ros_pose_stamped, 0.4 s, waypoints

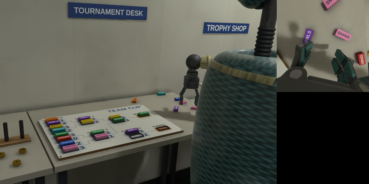R 614 -464 58, 1 1 -100, -73 -69 -1, 70. Base. Camera -266 729 545, 71 -64 -29, -66 -75 5
pose: {position: {x: 0.6144, y: -0.4640, z: 0.0578}, orientation: {x: -0.918, y: 0.396, z: 0.000, w: 0.007}}
gripper: {position: 0.0702}
base: {forward: 0.0000, left: 0.0000, turn_left: 0.000}

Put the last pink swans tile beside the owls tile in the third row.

pose: {position: {x: 0.6219, y: -0.5501, z: 0.0439}, orientation: {x: -0.894, y: 0.448, z: -0.003, w: 0.002}}
base: {forward: -0.0001, left: 0.0000, turn_left: 0.000}
